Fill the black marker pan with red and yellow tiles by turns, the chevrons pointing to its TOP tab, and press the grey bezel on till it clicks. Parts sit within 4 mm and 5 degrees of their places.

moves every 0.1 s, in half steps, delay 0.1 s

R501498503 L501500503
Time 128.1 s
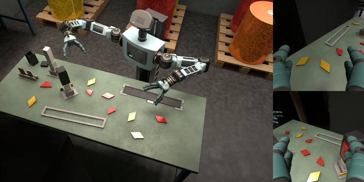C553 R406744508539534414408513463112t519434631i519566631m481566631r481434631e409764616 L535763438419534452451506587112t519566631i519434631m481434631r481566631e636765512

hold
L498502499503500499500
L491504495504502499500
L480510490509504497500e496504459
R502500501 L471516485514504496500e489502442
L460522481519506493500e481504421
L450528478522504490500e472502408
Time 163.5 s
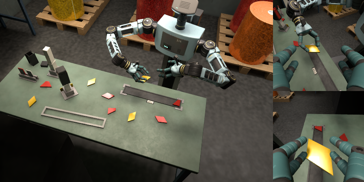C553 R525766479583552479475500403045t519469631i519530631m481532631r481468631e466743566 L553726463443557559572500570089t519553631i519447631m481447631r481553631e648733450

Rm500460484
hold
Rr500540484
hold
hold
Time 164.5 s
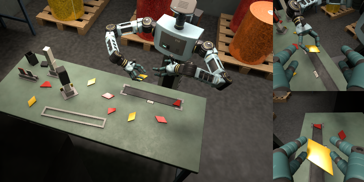C553 R522766481582552476472500404045t519469631i519530631m481532631r481468631e465743570 L549726464445557561574500567089t519553631i519447631m481447631r481553631e643733448

R556534488
R572544485
R588554481
R599560478
R606566476
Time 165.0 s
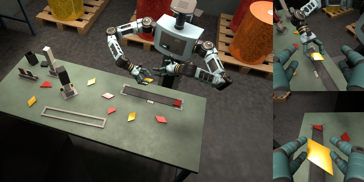C553 R534774478582552477472500404045t519469631i519530631m481532631r481468631e467747565 L549726464445557560574500567089t519553631i519447631m481447631r481553631e643733448

R610568475e527530439
R608566475
R608566475
R608566477
R610568477498500499500
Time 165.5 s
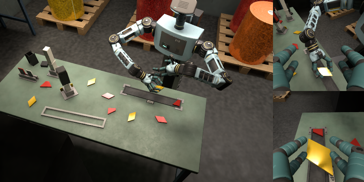C553 R556787472582552477473501404045t519469631i519530631m481532631r481468631e472753553 L549726464445557560574500567089t519553631i519447631m481447631r481553631e643733448

R608568477
R606566476
R599560478
R588554481
R569542486
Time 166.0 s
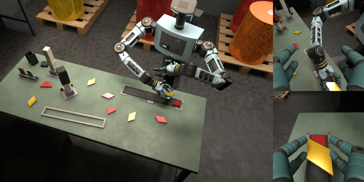C553 R579802466583552477473501404045t519469631i519530631m481532631r481468631e486762538 L549726463445557561574500567089t519553631i519447631m481447631r481553631e643733448

R551532491
R531518495
hold
hold
hold
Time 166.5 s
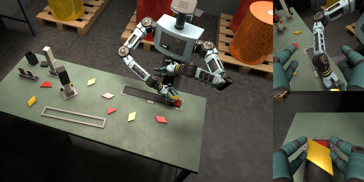C553 R585806465582552477473500404045t519469631i519530631m481532631r481468631e491764535 L549726463445557561574500567089t519553631i519447631m481447631r481553631e643733448

hold
R492512504e497500501
R487524507499500502500
R485534508
R490534505
R499530504
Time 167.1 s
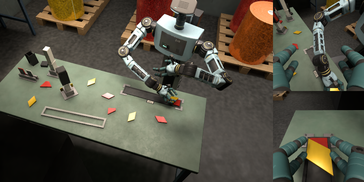C553 R584809465582552477473500404045t519469631i519530631m481532631r481468631e490765535 L549726463445557561574500567089t519553631i519447631m481447631r481553631e643733448

R506522502
R506516500
R504512501
hold
hold
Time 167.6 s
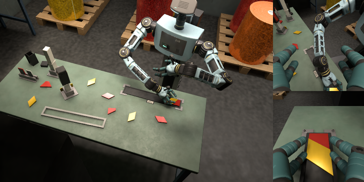C553 R584814465582552477473500404045t519469631i519530631m481532631r481468631e492768536 L549726463445557561574500567089t519553631i519447631m481447631r481553631e643733448

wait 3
Rt500488500i500513500m500471491r500530491
Rt500478499i500523500m500482497r500519497
Rt500479500m500486499r500515499
Rm500489500r500511500
Rm500492501r500507501
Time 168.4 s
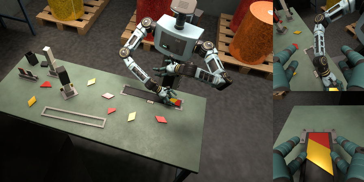C553 R584814465582553477473500404079t519451631i519547631m481533632r481467632e492768536 L549726464445557561574500567089t519553631i519447631m481447631r481553631e643733448

Rt500499500m500496501r500503501
Rm500499500r500499500
Rm500503500r500496500
R501502503m500506500r500492500
Rm500509499r500488499
Rm500512499r500487499
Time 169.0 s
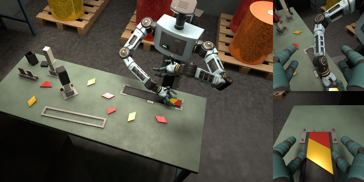C553 R584815465582553477473500404089t519447631i519553631m481537633r481463633e492768536 L549726463445557561574500567089t519553631i519447631m481447631r481553631e643733448

Rm500512498r500487498
Rm500511499r500490499
Rm500507499
R499488502
R499472502
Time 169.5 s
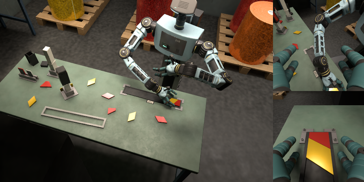C553 R584815465582553477473500404089t519447631i519553631m481551632r481448631e492768536 L549726463445557561574500567089t519553631i519447631m481447631r481553631e643733448

R495452494500504500500
R490436484500510500500
R480438469500522500500
R471454453500532500500
R462472440500540500500
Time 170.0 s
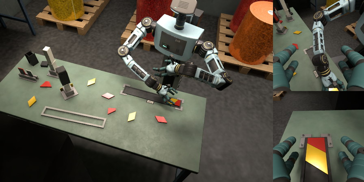C553 R583806463580553473468500405090t519447631i519553631m481552631r481447631e489763534 L549726464445557561574500567089t519553631i519447631m481447631r481553631e643733448

R459484435500544500500
R458490433500546500500
R457494435500546500500
R457496435500546500500
R457500435500548500500
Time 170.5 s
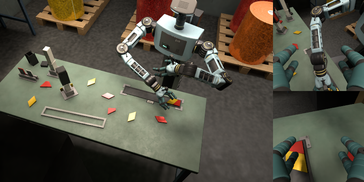C553 R574802448567553449439501421090t519447631i519553631m481552631r481447631e487754531 L549726463445557561574500567089t519553631i519447631m481447631r481553631e643733448

R458502433497548501500
R456504432497548501500
R457504435497546501500
R460506440500544500500
R465506450500538500500
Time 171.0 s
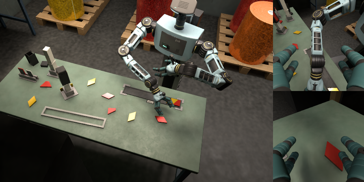C553 R566803435550553432419500441090t519447631i519553631m481553631r481447631e491761531 L549726464445557561574500567089t519553631i519447631m481447631r481553631e643733448

R472506462500530500500
R482504476499520502500
hold
hold
hold
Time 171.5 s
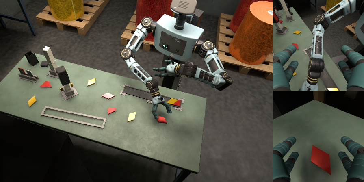C553 R561804427536554424410500457090t519447631i519553631m481553631r481447631e497766531 L549726463445557561574500567089t519553631i519447631m481447631r481553631e643733448

hold
Rt500504500i500494501m500496500r500504500
hold
Rt500504500i500495500m500496500
Rt500504500i500496500m500496500r500504500
Rt500504500i500496500m500496500r500504500
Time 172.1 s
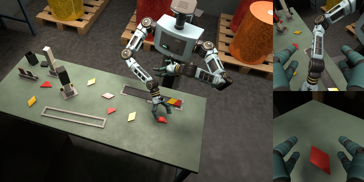C553 R561804426535554423409500458080t519451631i519547631m481549631r481451631e497766531 L549726463445557561574500567089t519553631i519447631m481447631r481553631e643733448

Rt500504500i500497500m500496500r500504500
Rt500500499i500499500m500499500r500501500
Rt500506500i500490500m500490500r500509500
Rt500501500i500499500m500498500r500502500
Rt500508501i500489500m500489500r500511500
R499502502t500499500i500503500m500503500r500498500
R498514499
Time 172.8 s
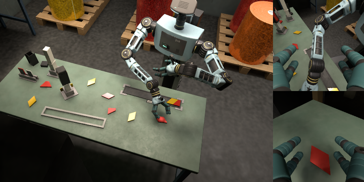C553 R561804426535554423409500458067t519457631i519541632m481541631r481458631e497766531 L549726463445557561574500567089t519553631i519447631m481447631r481553631e643733448

R499530497498502499500
R499546497
R497554497
R498550499500502500500
R500540500
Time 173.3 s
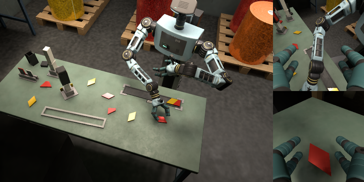C553 R560812425535553423409500459071t519456631i519543632m481544631r481456632e500770531 L549726463445557561574500567089t519553631i519447631m481447631r481553631e643733448

R499524502
hold
hold
hold
hold
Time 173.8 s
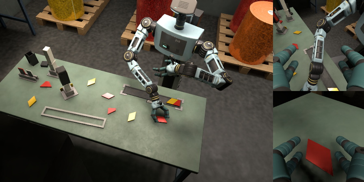C553 R560816425534554423409500459071t519456631i519543632m481544631r481456631e501771531 L549726463445557561574500567089t519553631i519447631m481447631r481553631e643733448

hold
Rt500506500i500495500m500495500r500505500
Rt500512500i500489500m500489500r500511500
Rt500512500
Rt500505500i500491500m500490500r500510500
Rt500504500m500495500r500505500
Ri500497499m500496499r500504499
Rt500509498i500487497m500486497r500514497
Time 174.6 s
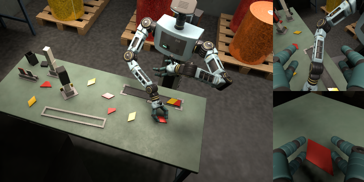C553 R560816425534554423409500459049t519467631i519532632m481534632r481466632e501771531 L549726463445557561574500567089t519553631i519447631m481447631r481553631e643733448

Rt500515496i500478494m500476494r500524494
R499496502t500514496i500479494m500476494r500524494
R499480504t500494502i500508502m500497500r500503500
R500462506t500489503m500497500r500503500
R503442518501492498500i500517504m500496500r500504500
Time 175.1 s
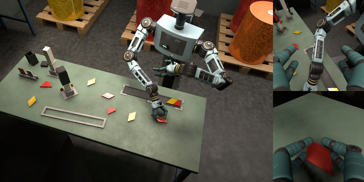C553 R560815425534554423409500459016t519481628i519514627m481533631r481467631e501771531 L549726463445557561574500567089t519553631i519447631m481447631r481553631e643733448

R505432531501484498500m500495500
R509442551500472500500m500494499r500506499
R515460567500462500500m500493499
R518476579500456500500r500507499e439430508
R520484584500452500500m500492499r500508499
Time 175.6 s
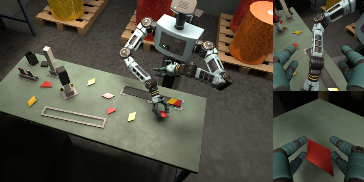C553 R562805432543554427414500449044t519470631i519530631m481534631r481466631e493764533 L549726463445557561574500567089t519553631i519447631m481447631r481553631e643733448

R518492583500452500500
R518498585501452498500m500491499r500509499
R516502583503454499500r500510499
R516504583500454500500m500490499
R520506586500452500500r500511499
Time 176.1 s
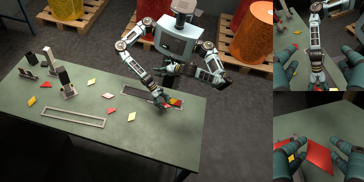C553 R566803450566553447437500422044t519470631i519531631m481533631r481467631e482749535 L549726463445557561574500567089t519553631i519447631m481447631r481553631e643733448

R522508584500452500500m500489499
R519510579501454498500r500511498
R517510568501460498500m500488498r500512498
R514510557501466498500
R510506543501476498500m500487498r500513498
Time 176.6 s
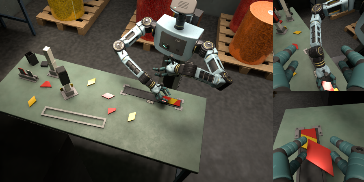C553 R570805464578554467461500408044t519470631i519531631m481533632r481467632e481757540 L549726464445557561574500567089t519553631i519447631m481447631r481553631e643733448

R506504527501484498500
R504502514500492500500m500486497r500514497
hold
Rm500485497
Rr500515497
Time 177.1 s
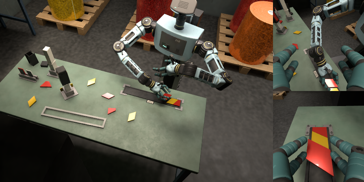C553 R571806470581553476472500404044t519470631i519531631m481533631r481467631e481759542 L549726464445557561574500567089t519553631i519447631m481447631r481553631e643733448

Rm500484497
R500506500r500516497
R501518498500502500500m500483496
R501530496r500517496
R501534498m500482496
R503532499
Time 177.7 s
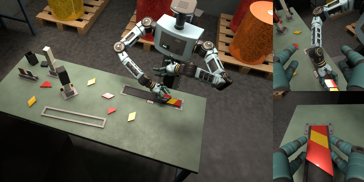C553 R572810469581553476471500404044t519470631i519531631m481533631r481467631e482762542 L549726464445557561574500567089t519553631i519447631m481447631r481553631e643733448

R506524500m500482496r500518496
R508518500m500481496
R506514500r500519496
R502510501
Rm500480495
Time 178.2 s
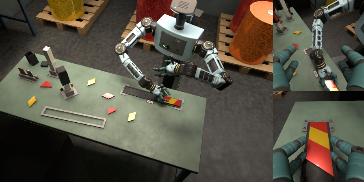C553 R573814469581553476471500404044t519470631i519531631m481533631r481467631e484764541 L549726464445557561574500567089t519553631i519447631m481447631r481553631e643733448

Rr500520495
Rm500479495
Rr500521495
hold
Rt500493500i500506500m500485496r500515496 Lt500495500i500505500m500505500r500495500
Rt500481500i500518500m500498500r500502500
Rt500478500i500522500m500506501r500494501 Lt500495500i500505500m500505500
Rm500510502r500491502 Lt500495500i500505500m500505500r500495500
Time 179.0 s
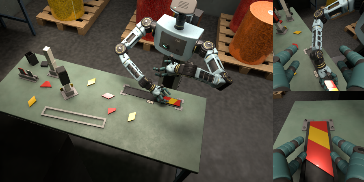C553 R573815469581553476471500404064t519459631i519539631m481533631r481466631e484764541 L549726464445557561574500567082t519549631i519451631m481451631r481549631e643733448

Rm500513501r500488501 Lt500499500i500501500m500501500r500499500
Rm500514500r500486500 Lt500493500i500510500m500510500r500490500
Rm500512499r500488499 Lt500498500i500503500m500503500r500497500
Lt500492500i500513500m500513500r500488500
R501496503m500505499r500495499 L501502503t500501500i500498500m500499500r500501500
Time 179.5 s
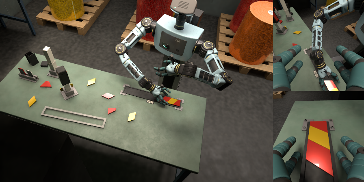C553 R573815469581553476471500404089t519447631i519553631m481550632r481450632e484764541 L549726464445557561574500567069t519543631i519458631m481457631r481543631e643733448

R501480503 L503514499500494500500
R499458504 L506532495501486498500
R492430506499504502500 L511558491499474497500i500497500
R482412509499508504500 L516578488499466497500
R459410519502520507500e447420523 L519594485498458499500m500499500
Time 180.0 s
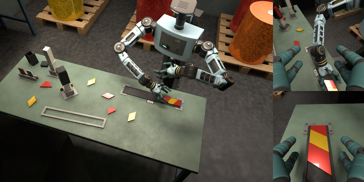C553 R572807469580554475470500405089t519447631i519553631m481553631r481447631e482761541 L550732462440558555568500574071t519544631i519456631m481457631r481543631e647735448

R433422527503532509500e436406545 L520604481499454497500
R412434535505540510500 L520610481499452497500
R402442539507544511500 L520612481497450497500
R400444538507546511500 L520612481497450497500
R400446538509546511500 L521612479497450497500
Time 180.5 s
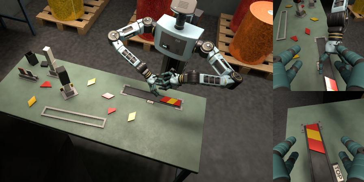C553 R557793474568560458448500415089t519447631i519553631m481553631r481447631e470743550 L554754457426559532540500592072t519544631i519456631m481456631r481544631e665740455

R401446536509546511500 L523612480499450497500
R401448536511546512500 L521612479499450497500
R399448536511546512500 L521612479499450497500
R397448535514548510500 L521612479499452496500
R397448535514548510500 L523612480499452496500
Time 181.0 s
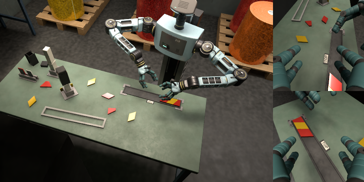C553 R536782481547568444424500435090t519447631i519553631m481553631r481447631e464733570 L558777452421561505506500600072t519544631i519456631m481456631r481544631e676741463

R397448535514548509500 L521610479499452496500
R397448535514546509500 L520604481501454498500
R395448535515546507500 L517592484501456498500
R395448535515546507500 L515576486501464498500
R395450535515548505500 L510556488498472499500e489528501
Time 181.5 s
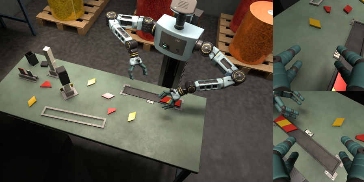C553 R515772488524575438407500463090t519447631i519553631m481553631r481447631e464729587 L562798447424562481475499597072t519544631i519456631m481456631r481544631e678746466

R402452533513544504500 L507534492
R411458529513540504500 L503516497498492499500
R430466524511532504500
R446474519510524503500
R467484513506516502500
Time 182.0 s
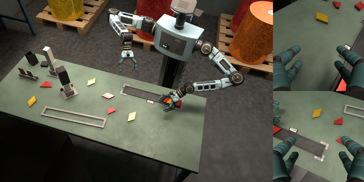C553 R497763493506580441400500490090t519447631i519553631m481553631r481447631e466727597 L563804446427562473466500594072t519544631i519456631m481456631r481544631e677749466

hold
hold
hold
R502498501
hold
B502498500
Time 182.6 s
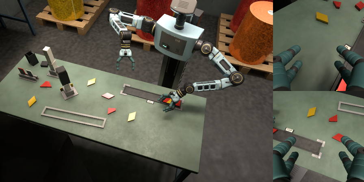C553 R493762495502582442400500496090t519447631i519553631m481553631r481447631e467727598 L563804446427563473466500594072t519544631i519456631m481456631r481544631e676749466

B509491500
B519482500
B528473500
B536465500
R494502500501500498500 B542459501
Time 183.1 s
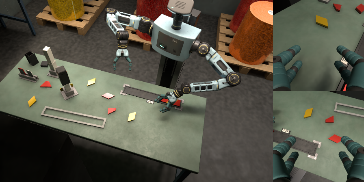C553 R485762492502582442400499496090t519447631i519553631m481553631r481447631e457727595 L554804444426562473466500594072t519544631i519456631m481456631r481544631e667749463

B546456501
B547455500
B545457500
B541460501
B535466501
